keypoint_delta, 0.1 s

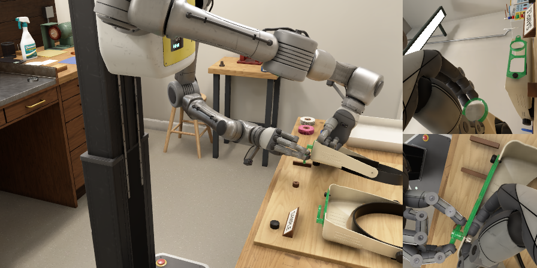R 319 492 1004, -67 36 -64, 8 90 43, 3, tips 17 37 122, 18 66 124, 7 47 79, -11 43 70. L 286 509 1002, 88 19 -45, 27 58 77, 29, tips 14 -24 134, 24 -70 135, 8 -69 135, -11 -47 60. Base. Camera 1466, 0 40 91, 100 0 0

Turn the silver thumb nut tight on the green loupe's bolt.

R500500500500504502499496498t500502500i500495500m500500501r500500501 L500500499496491486506505512t498463487i498524490m499512496r500500500 B500500500
